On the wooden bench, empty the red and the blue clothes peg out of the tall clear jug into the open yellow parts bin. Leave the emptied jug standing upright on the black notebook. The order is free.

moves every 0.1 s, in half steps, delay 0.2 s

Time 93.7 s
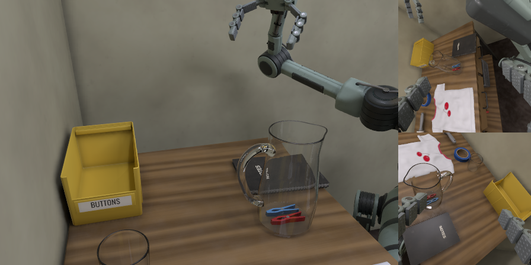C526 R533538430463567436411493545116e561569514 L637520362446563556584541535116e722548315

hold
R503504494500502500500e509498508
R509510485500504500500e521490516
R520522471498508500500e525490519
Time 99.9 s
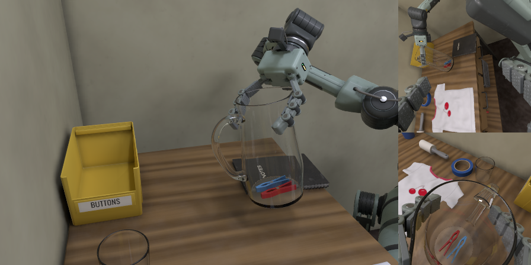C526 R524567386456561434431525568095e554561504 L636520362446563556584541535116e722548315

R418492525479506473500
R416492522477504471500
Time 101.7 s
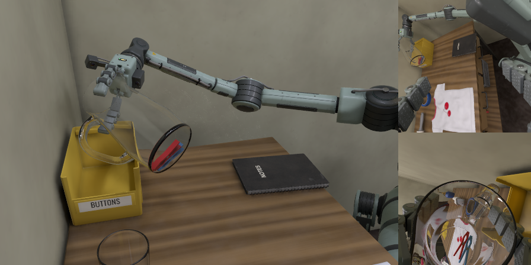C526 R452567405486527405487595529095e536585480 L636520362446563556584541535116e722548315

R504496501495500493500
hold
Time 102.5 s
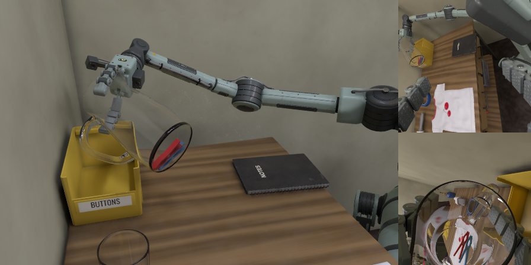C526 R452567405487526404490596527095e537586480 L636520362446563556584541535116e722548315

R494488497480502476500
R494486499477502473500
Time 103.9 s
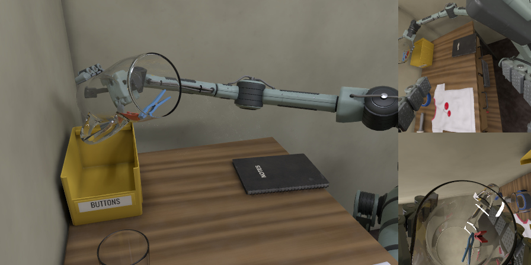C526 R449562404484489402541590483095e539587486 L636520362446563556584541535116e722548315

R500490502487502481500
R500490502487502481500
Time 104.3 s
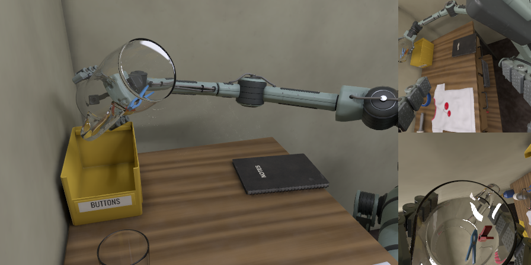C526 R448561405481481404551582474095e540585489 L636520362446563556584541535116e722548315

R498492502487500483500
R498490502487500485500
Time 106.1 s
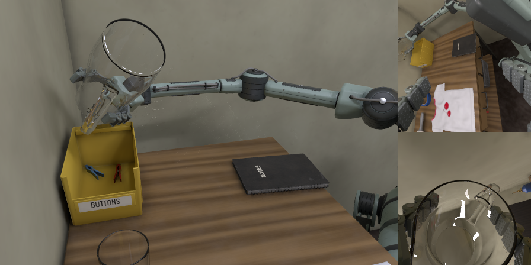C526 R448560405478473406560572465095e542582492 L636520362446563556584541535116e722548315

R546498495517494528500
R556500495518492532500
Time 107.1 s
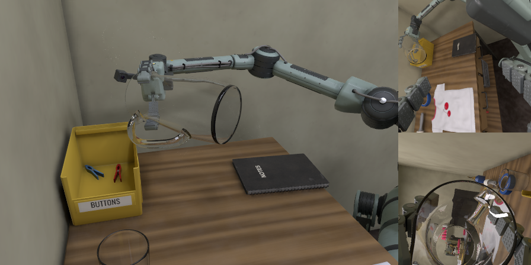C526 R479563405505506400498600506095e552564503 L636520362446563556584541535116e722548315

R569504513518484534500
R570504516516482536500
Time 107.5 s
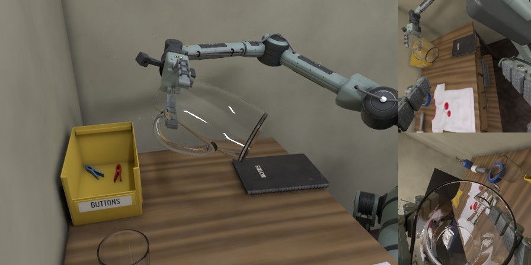C526 R494565407512524404465592519095e560557509 L637520362446563556584541535116e722548315

R576502519514482533500
R577504521514482533500e550472526
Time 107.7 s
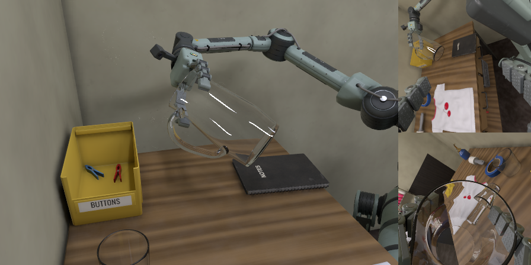C526 R500565408514530406454586521095e562555510 L636520362446563556584541535116e722548315

R579502523512480535500e554474527
R581502524510480534500e555484529
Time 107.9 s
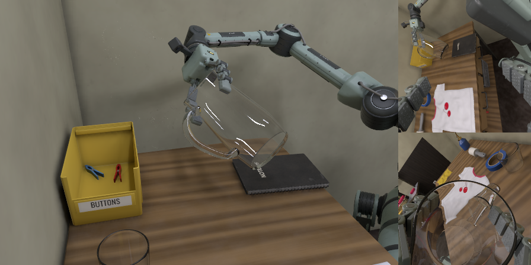C526 R511566411515540409437575522095e571551515 L636520362446563556584541535116e722548315

R581504524510482532500e559492532
R583504526510482532500
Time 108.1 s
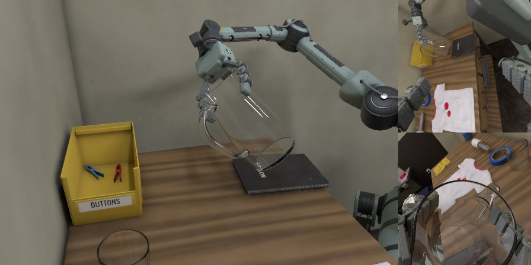C526 R520567414515545412425563520095e578549519 L637520362446563556584541535116e722548315

R584502527508482534500
R583502526505482536500e556536537
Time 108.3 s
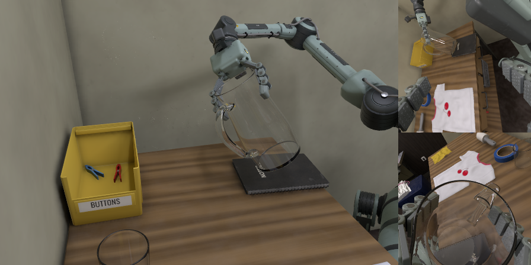C526 R526568415514549414418554518095e582548521 L636520362446563556584541535116e722548315

R577502525503482537500e545566541
R567502523501482539500e533582539
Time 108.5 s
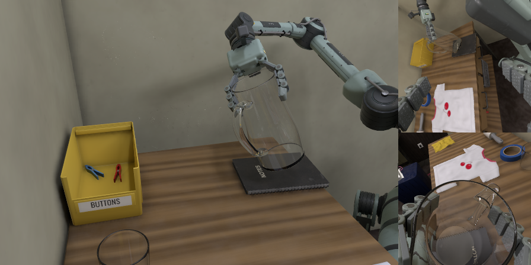C526 R536568418511553416410541514095e590549525 L637520362446563556584541535116e722548315

R557504521499484538500e523588531
R540516514497488528500e510582520
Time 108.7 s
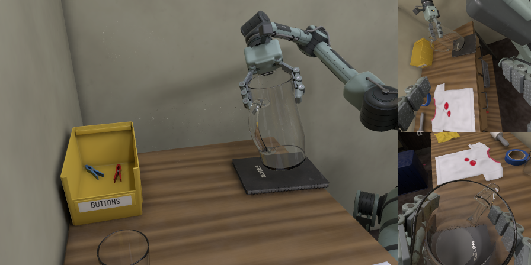C526 R544569421508555417404525508094e595556530 L637520362446563556584541535116e722548315

R523528507499494518500e504570513
R509528504500496508500e498550508
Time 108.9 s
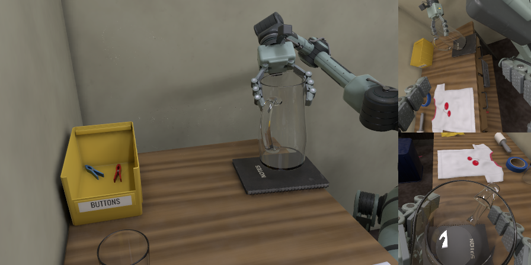C526 R550570423504555417401511503094e599566533 L637520362446563556584541535116e722548315

R502522502e495528503
R500516500e495520503
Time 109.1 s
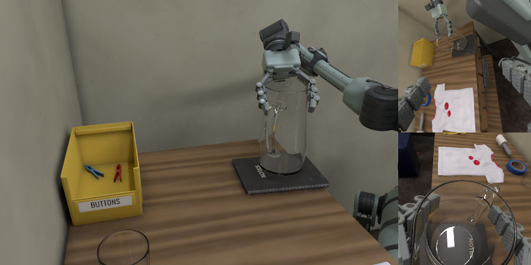C526 R552575423502554416400505501094e599577535 L637520362446563556584541535116e722548315

R500510500e494518501
Re494508499
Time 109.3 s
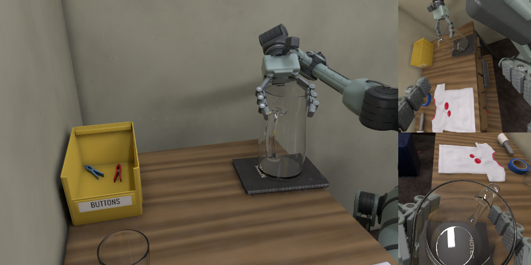C526 R552578423503554416400506500094e599579535 L637520362446563556584541535116e722548315

hold
hold
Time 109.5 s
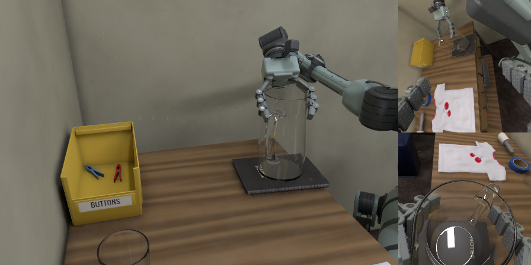C526 R552578423503555416400505500094e598581535 L637520362446563556584541535116e722549316

hold
R500500500501502504520
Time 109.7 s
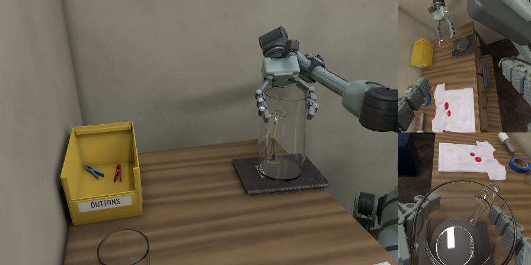C526 R552578423503555416400506500094e598581535 L637520362446563556584541535116e722549316

hold
R502500500500500500500
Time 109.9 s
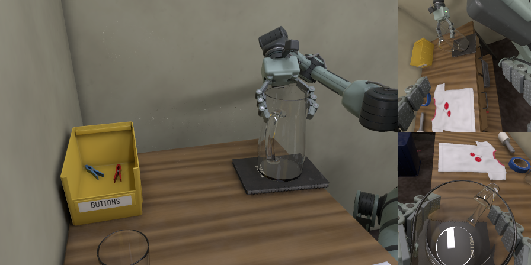C526 R552578423502555417400504501094e599581535 L637520362446563556584541535116e721548316

hold
hold
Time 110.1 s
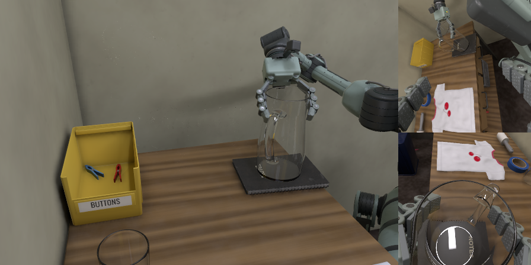C526 R552578423502555416400504501096e599581535 L637520362446563556584541535116e722548316

hold
hold
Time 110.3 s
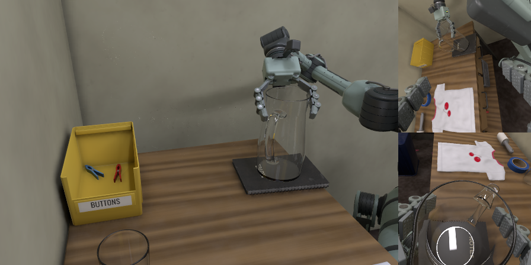C526 R552578423502555416400504501114e599581535 L637520362446563556584541535116e722548316

R500500500
R500498502
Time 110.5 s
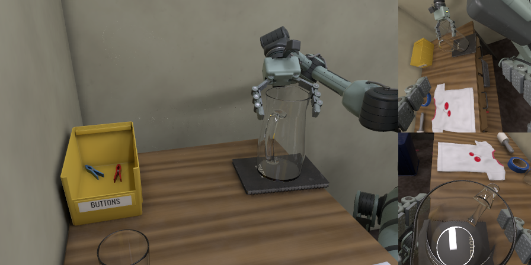C526 R552578423502555416400504501116e599581535 L637520362446563556584541535116e722548316

R498492508e496506499
R499482516e490520498
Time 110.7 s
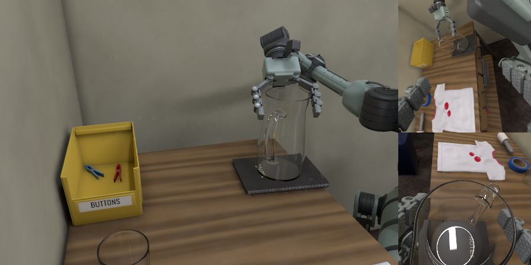C526 R552578424502555417400504501116e599581535 L637520362446563556584541535116e722549316

R500466531e481532494
R499452545e475540493
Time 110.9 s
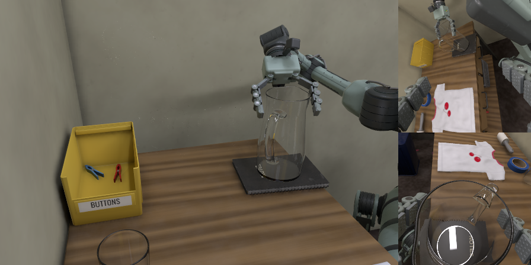C526 R552577425502555417400504501116e598581535 L637520362446563556584541535116e722548315

R498442555e483516495
R499438557e489494496
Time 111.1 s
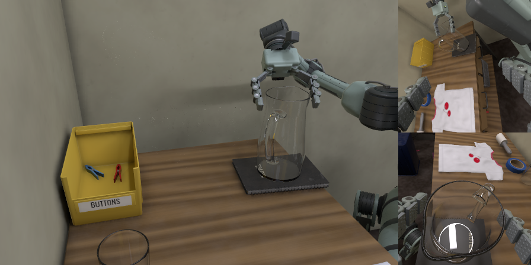C526 R552572429502555416400504501116e597585535 L637520362446563556584541535116e722548315

R499434557
R499434557
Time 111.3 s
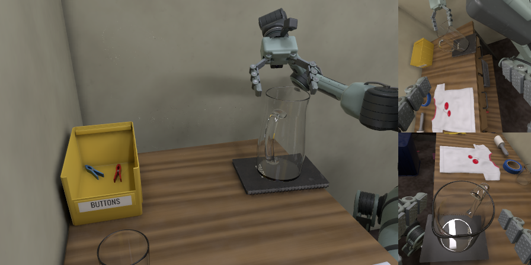C526 R552564437502555417400504501116e594587534 L637520362446563556584541535116e722548315

R500436555
R500440551
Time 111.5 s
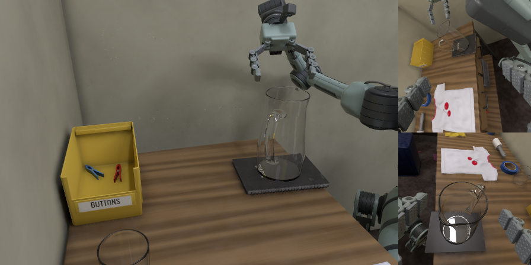C526 R551557443501555417400504501116e594585534 L637520362446563556584541535116e722548315

R499454536
R500470522
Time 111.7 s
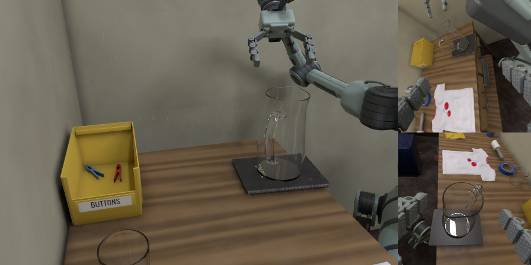C526 R552551448502555417400504501116e593583534 L637520362446563556584541535116e722548315

R500486510
hold
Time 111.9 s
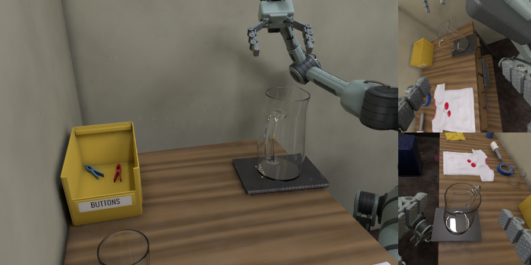C526 R552546452502555417400504501116e592580533 L637520362446563556584541535116e722548315

hold
hold
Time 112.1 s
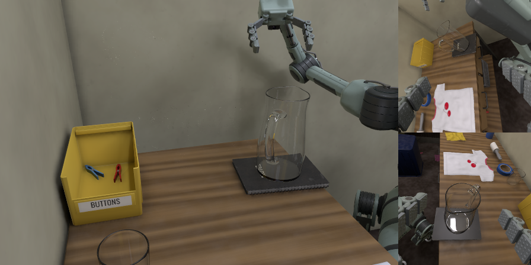C526 R552546452502555417400504501116e592580533 L637520362446563556584541535116e722548315

hold
R498502500
hold
R498502500
hold
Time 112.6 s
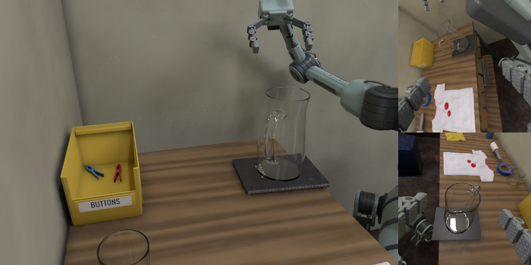C526 R551546452502555417400504501116e592580533 L637520362446563556584541535116e722548315

hold
hold
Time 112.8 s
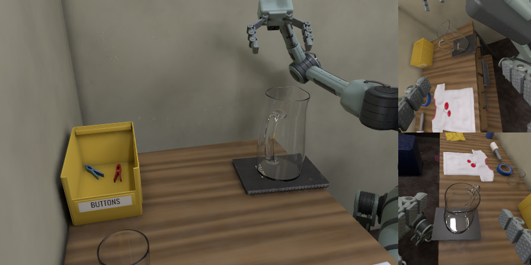C526 R551546452502555417400504501116e592580533 L637520362446563556584541535116e722548315

hold
hold
